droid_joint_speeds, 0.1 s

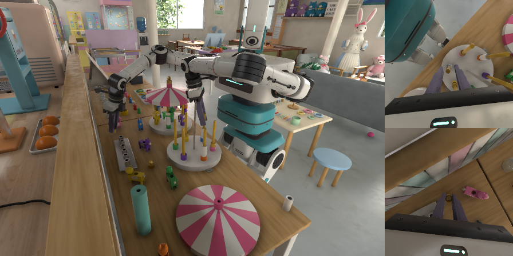R joints 105 36 -124 67 -83 68 -104, 622 -355 47, 18 -19 -97, -73 -69 0, 20. L joints 110 0 -97 97 -59 92 -133, 290 -30 137, -18 19 -96, 73 69 0, 36. Torso joints 298. Base. Camera 826 596 549, -53 -70 -48, -81 59 2

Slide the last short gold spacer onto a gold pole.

[0.27, -0.05, 0.04, 0.44, -0.01, 0.20, 0.41, 1.00, 0.28, 0.05, 0.23, -0.16, 0.28, 0.30, -0.06, 0.72, 0.008, 0.000, 0.000, 0.00]
